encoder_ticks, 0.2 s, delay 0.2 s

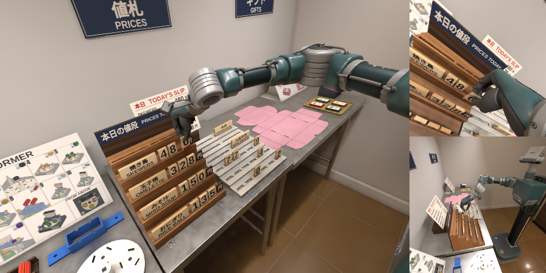R joints 93 22 -91 95 51 -78 77, 622 37 191, 10 0 -100, 100 0 10, 3, tips 15 37 124, 24 55 125, 6 56 125, -10 42 56, -22 41 51. Torso joints 689. Base. Camera 152 292 519, 68 -49 -54, -63 -77 -9
3108,2303,1011,3130,2633,1156,2923,3,15,37,124,24,55,125,6,56,125,-10,42,56,-22,41,51,689,0,0,2048

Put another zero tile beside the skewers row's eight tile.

3085,2278,1007,3059,2615,1196,2897,0,17,52,118,22,46,122,5,50,122,-11,42,56,-21,40,51,689,0,0,2048
